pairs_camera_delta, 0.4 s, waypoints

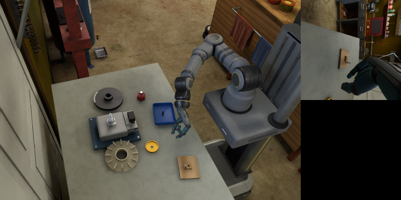R 108 145 1126, -54 80 27, 58 58 -57, 7, tips 13 25 105, 13 53 105, 6 37 62. Base. Camera 1011, 4 -65 -76

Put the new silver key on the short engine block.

position x=+38 y=+93 z=-93 rotation rx=+0.1 ry=-8.8 rz=-9.7 grip=+1 thumb thumb_x=+0 thumb_y=+0 thumb_z=+0 index index_x=+0 index_y=+0 index_z=+0 middle middle_x=+0 middle_y=+0 middle_z=+0 | base forward=+0 left=+0 turn_left=+0.0
